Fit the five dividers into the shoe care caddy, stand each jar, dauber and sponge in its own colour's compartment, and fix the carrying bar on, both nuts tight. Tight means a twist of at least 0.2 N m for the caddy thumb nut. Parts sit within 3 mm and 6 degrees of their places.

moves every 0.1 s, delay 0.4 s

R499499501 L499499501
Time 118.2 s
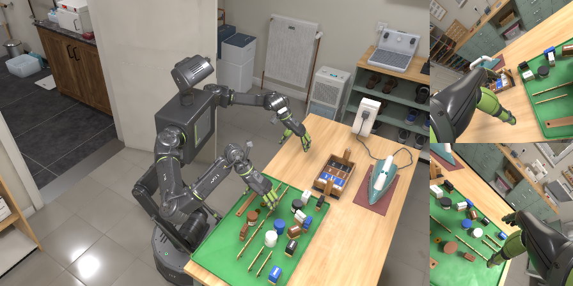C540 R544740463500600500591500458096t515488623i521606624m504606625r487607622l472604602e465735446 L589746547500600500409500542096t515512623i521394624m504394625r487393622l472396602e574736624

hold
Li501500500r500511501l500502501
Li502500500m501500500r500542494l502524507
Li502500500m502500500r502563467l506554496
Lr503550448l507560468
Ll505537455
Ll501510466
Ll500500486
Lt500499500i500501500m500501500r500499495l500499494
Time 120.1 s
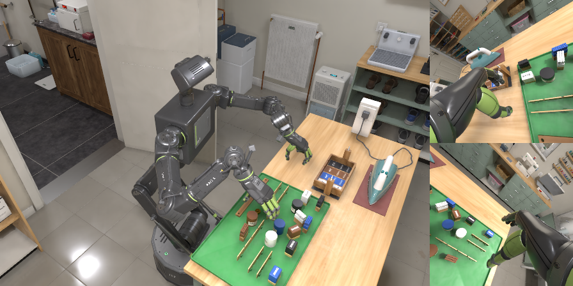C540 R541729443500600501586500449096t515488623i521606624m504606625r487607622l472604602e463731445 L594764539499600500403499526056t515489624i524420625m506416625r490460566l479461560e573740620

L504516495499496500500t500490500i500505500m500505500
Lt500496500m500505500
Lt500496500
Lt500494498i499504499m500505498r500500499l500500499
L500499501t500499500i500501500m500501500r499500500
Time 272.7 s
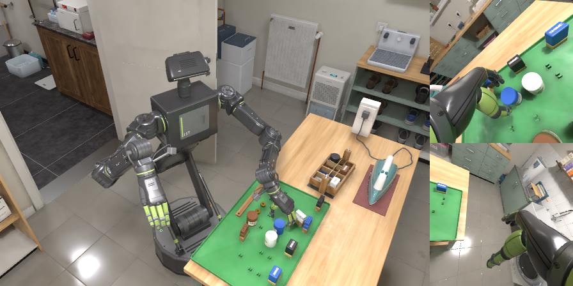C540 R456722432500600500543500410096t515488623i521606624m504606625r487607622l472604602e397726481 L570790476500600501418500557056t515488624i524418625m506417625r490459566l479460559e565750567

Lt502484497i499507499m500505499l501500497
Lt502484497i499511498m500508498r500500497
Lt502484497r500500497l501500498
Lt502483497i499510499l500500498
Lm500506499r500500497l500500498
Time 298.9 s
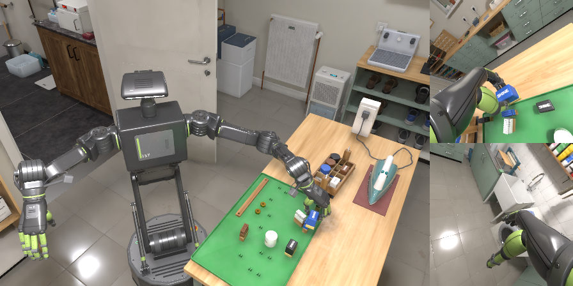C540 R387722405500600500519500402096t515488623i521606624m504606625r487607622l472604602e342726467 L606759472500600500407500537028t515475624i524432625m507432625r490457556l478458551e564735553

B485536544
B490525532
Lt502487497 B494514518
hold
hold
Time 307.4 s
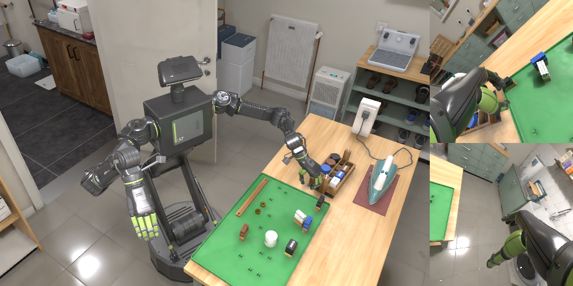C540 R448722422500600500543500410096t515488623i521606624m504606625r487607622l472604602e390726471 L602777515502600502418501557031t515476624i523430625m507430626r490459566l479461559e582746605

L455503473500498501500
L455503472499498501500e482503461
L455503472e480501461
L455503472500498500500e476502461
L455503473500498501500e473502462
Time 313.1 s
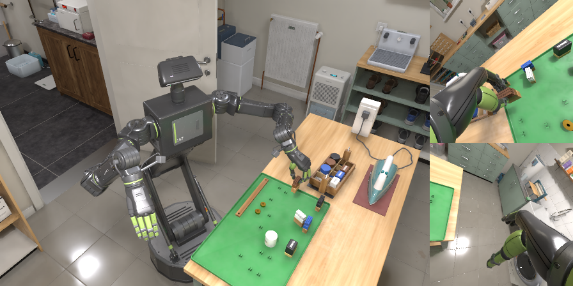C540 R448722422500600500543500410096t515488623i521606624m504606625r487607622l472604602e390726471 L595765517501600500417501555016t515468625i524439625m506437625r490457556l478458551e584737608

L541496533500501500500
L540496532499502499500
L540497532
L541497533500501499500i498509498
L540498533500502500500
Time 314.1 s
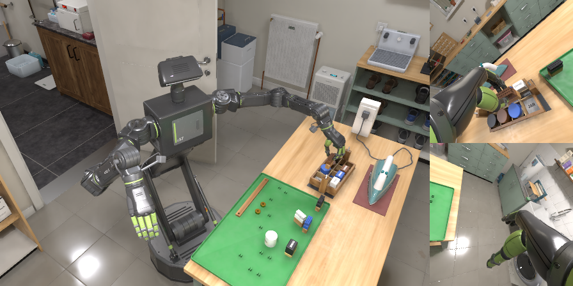C540 R448722422500600500543500410096t515488623i521606624m504606625r487607622l472604602e390726471 L641764553500600500420500560015t515468624i524438626m506437625r490457556l478458551e581733631

L505522505
L501509502
hold
hold
L498498500
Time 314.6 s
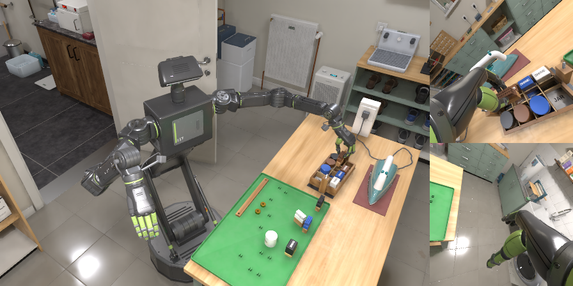C540 R448722422500600500543500410096t515488623i521606624m504606625r487607622l472604602e390726471 L656775564501600500421501562015t515468624i524438626m506437625r490457556l478458551e581734631

hold
L498498500
L497498499
hold
hold
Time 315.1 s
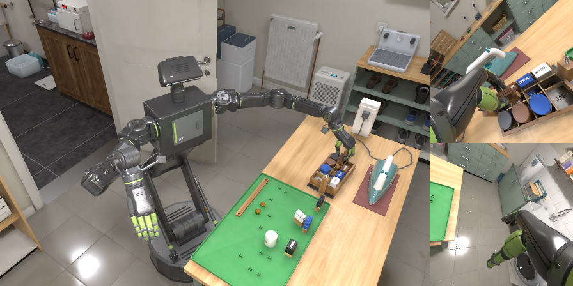C540 R448722422500600500543500410096t515488623i521606624m504606625r487607622l472604602e390726471 L656777565501600500421501562015t515468624i524438626m506437625r490457556l478458551e581735631

hold
L498504501499500501500
L498509501
L499510501499500501500t502488497i498510496m500503499
L499508501
hold
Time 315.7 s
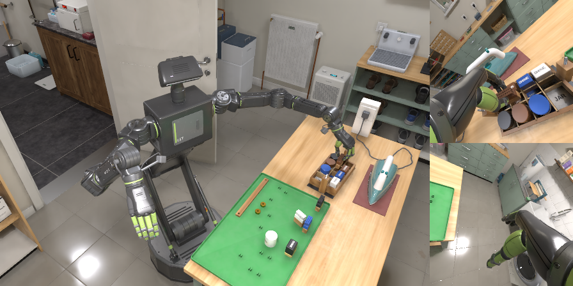C540 R448722422500600500543500410096t515488623i521606624m504606625r487607622l472604602e390726471 L656778564501600500421501562015t515468624i524438626m506437625r490457556l478458551e581735632

hold
L498498500
hold
L499500500
L499504500
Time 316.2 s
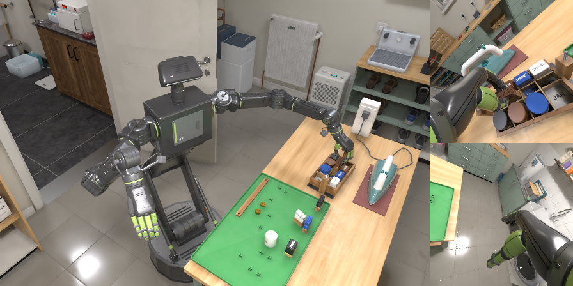C540 R448722422500600500543500410096t515488623i521606624m504606625r487607622l472604602e390726471 L656782565500600498421501562016t515469625i523439625m506437625r490457556l478458551e580736632

L499510500501499500500
L499512500
L499511500501499501500t502490498i499506498m500502500
L499506500t501497499i500502499m500501500
L499501500501500500500t500501500i500499500m500499500
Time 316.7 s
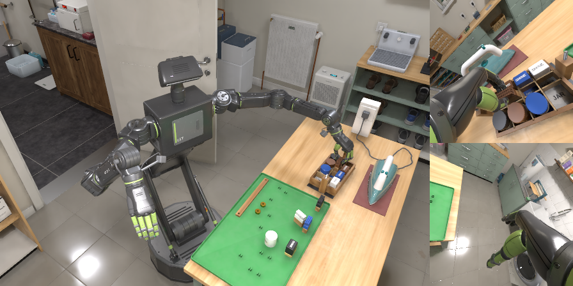C540 R448722422500600500543500410096t515488623i521606624m504606625r487607622l472604602e390726471 L656784564500600499421501561016t515469625i523439625m506437625r490457556l478458551e580737632

Lt500503500i500497500m500497500
Lt500504500i500496500m500496500
hold
Lm500500499r500501501l500501501
Li500499500m500501500r500503503
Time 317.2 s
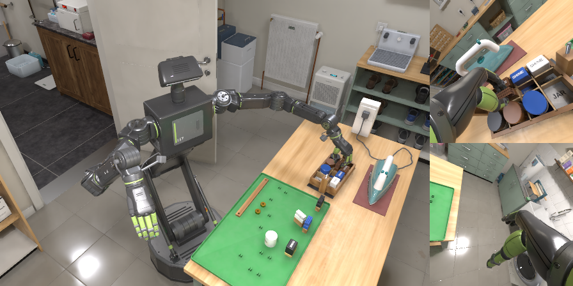C540 R448722422500600500543500410096t515488623i521606624m504606625r487607622l472604602e390726471 L656789564499600501420499561018t515470625i524438625m506437625r490457556l478458551e581738630

Lm500500501r500502506l501502505
Lm500499501r500501504l501501504
Lr500500503
Lr500500502l500500502
Lr500500502
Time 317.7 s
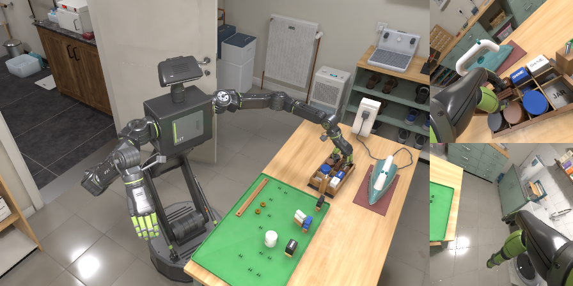C540 R448722422500600500543500410096t515488623i521606624m504606625r487607622l472604602e390726471 L656788564499600501420499561025t515474625i524434625m506434625r490460558l478460552e581738630

L498496501t500505500i500495500m500495500r500500502l500500502
L497484499t500516500i500483500m500483500r500500502
L494470495r500500502l501500502
L486464487r500500502
L478464479m500497499
L470472471500499500500l500500501
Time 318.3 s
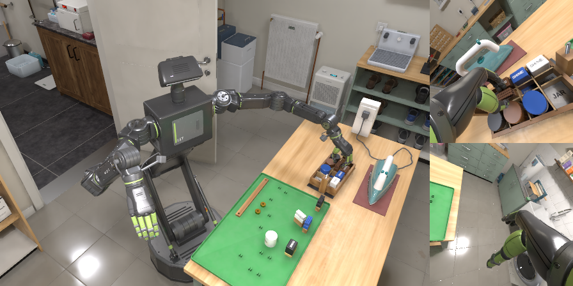C540 R448722422500600500543500410096t515488623i521606624m504606625r487607622l472604602e390726471 L656787564499600501420498561031t515477625i524430626m506430626r490460564l478461557e581737631

L466483466
L464493463e503500487
L464499463e503501485
L464503463
L464505463500499500500
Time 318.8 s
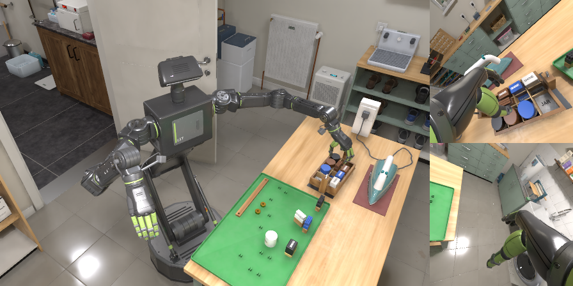C540 R448722422500600500543500410096t515488623i521606624m504606625r487607622l472604602e390726471 L647772555499600500420499560058t515490625i524417625m506416625r490460566l479461559e581735630

L464506463
L464507463
L465507464
L464506464
L464506463500499500500e498505465
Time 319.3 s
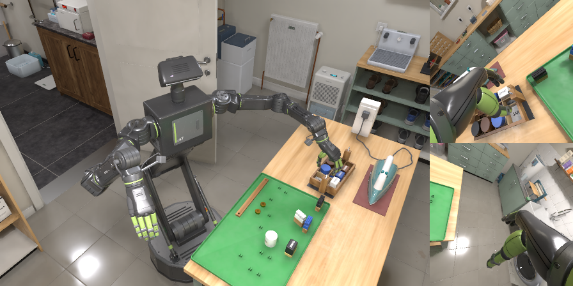C540 R448722422500600500543500410096t515488623i521606624m504606625r487607622l472604602e390726471 L626772532500600500419499559058t515490625i524417625m506416625r490460566l479461560e583737618

L465506463e496505462
L465506463e494506462
L465506464e492505462
L464506464500500501500
L465506464500499501500
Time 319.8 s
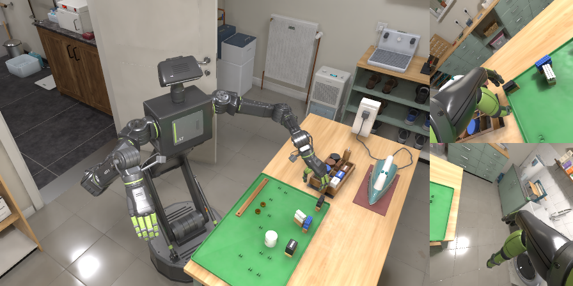C540 R448722422500600500543500410096t515488623i521606624m504606625r487607622l472604602e390726471 L608776513500600500419499558058t515490625i524417625m506416625r490460566l479461560e583741604

L465507464
L464506464
L464506464
L465506464e476499461
L466506465500499500500e473497461
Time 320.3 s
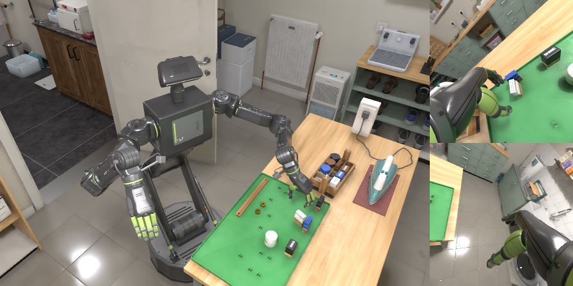C540 R448722422500600500543500410096t515488623i521606624m504606625r487607622l472604602e390726471 L587780490499600501418499558058t515490625i524417625m506416625r490460566l479461560e576744578

L467506466e471498464
L470506471
L477503477
L488501488
L496500498
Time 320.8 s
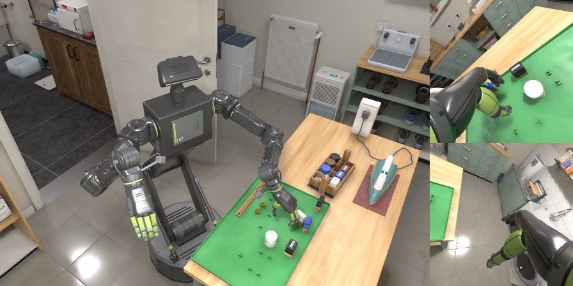C540 R448722422500600500543500410096t515488623i521606624m504606625r487607622l472604602e390726471 L569783471499600501418499557058t515490625i524417625m506416625r490460566l479461560e566744561

hold
hold
hold
hold
L501499502
